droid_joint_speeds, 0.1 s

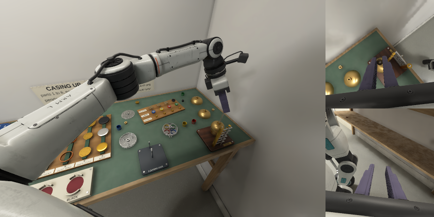R joints -12 59 -43 95 -44 41 -124, 244 -161 702, 13 88 -46, 99 -14 0, 30. L joints 95 1 -85 45 107 -74 142, 610 -84 1043, 9 -47 -88, -99 -17 -1, 15. Torso joints 381. Base. Camera 149 31 1360, 72 28 -64, 36 -93 0

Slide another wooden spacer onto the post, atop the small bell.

[-0.02, 0.03, 0.01, 0.04, 0.02, -0.01, 0.00, 0.77, -0.24, 0.03, -0.15, 0.10, -0.06, 0.28, -0.03, 1.00, -0.010, 0.000, 0.000, 0.00]
